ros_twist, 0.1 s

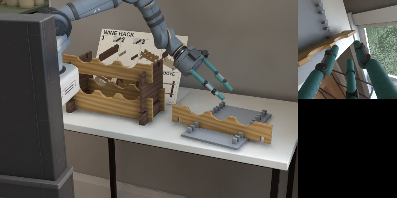R 407 -523 164, -25 -77 -58, 33 -63 70, 40. Base. Camera -1254 -669 786, 90 23 -36, 24 -97 -1

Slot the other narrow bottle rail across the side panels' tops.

twist: {linear: {x: -0.033, y: -0.141, z: -0.109}, angular: {x: -0.01, y: 0.00, z: -0.05}}
gripper: {position: 0.040}
cmd_vel: {linear: {x: 0.000, y: 0.000}, angular: {z: 0.00}}
